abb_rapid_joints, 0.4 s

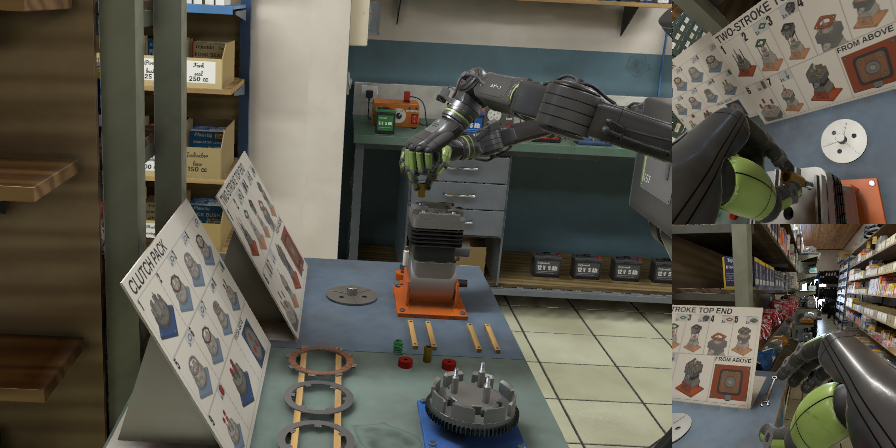R joints 58 84 -72 108 -165 0 -74, 539 -321 215, 48 62 -62, 86 -17 49, 47, tips 15 16 124, 21 78 126, 4 78 126, -13 78 122, -28 80 109. L joints 105 2 -95 74 69 -93 96, 560 -36 248, 0 0 -100, -91 -42 0, 2, tips 15 -34 124, 16 -57 125, 6 -45 62, -10 -43 56, -22 -41 51. Torso joints 463. Base. Camera 733 1591 611, 0 -96 -27, -100 -1 5
T_ROB_R: MoveAbsJ [58.3,84.0,-71.5,107.8,-164.8,0.3,-73.9], vmax, fine, tool0;
T_ROB_R: g_MoveTo 46.7;
T_ROB_R: Set_thumb [14.7,16.1,124.4];
T_ROB_R: Set_index [20.7,77.5,125.5];
T_ROB_R: Set_middle [3.8,78.1,125.7];
T_ROB_R: Set_ring [-12.7,78.2,122.0];
T_ROB_R: Set_little [-27.7,79.8,109.0];
T_ROB_L: MoveAbsJ [105.1,1.7,-95.4,74.5,69.1,-93.5,95.8], vmax, fine, tool0;
T_ROB_L: g_MoveTo 1.8;
T_ROB_L: Set_thumb [15.1,-34.3,124.1];
T_ROB_L: Set_index [15.9,-57.1,125.5];
T_ROB_L: Set_middle [6.4,-45.0,62.4];
T_ROB_L: Set_ring [-10.5,-43.3,55.5];
T_ROB_L: Set_little [-21.9,-41.5,50.7];
Set_torso [462.6];
Set_base [0.0,0.0,0.0];

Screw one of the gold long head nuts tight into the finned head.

T_ROB_R: MoveAbsJ [58.2,83.9,-71.5,107.8,-164.8,0.2,-73.9], vmax, fine, tool0;
T_ROB_R: g_MoveTo 46.8;
T_ROB_R: Set_thumb [14.8,16.2,124.4];
T_ROB_R: Set_index [20.7,77.3,125.5];
T_ROB_R: Set_middle [3.7,78.0,125.7];
T_ROB_R: Set_ring [-12.7,78.3,121.9];
T_ROB_R: Set_little [-27.7,80.0,109.0];
T_ROB_L: MoveAbsJ [104.8,1.8,-96.1,75.5,68.0,-93.4,96.8], vmax, fine, tool0;
T_ROB_L: g_MoveTo 0.4;
T_ROB_L: Set_thumb [15.8,-45.9,120.6];
T_ROB_L: Set_index [17.7,-45.8,121.5];
T_ROB_L: Set_middle [6.4,-44.9,62.2];
T_ROB_L: Set_ring [-10.2,-42.8,55.7];
T_ROB_L: Set_little [-21.4,-41.4,50.7];
Set_base [0.1,0.0,0.0];
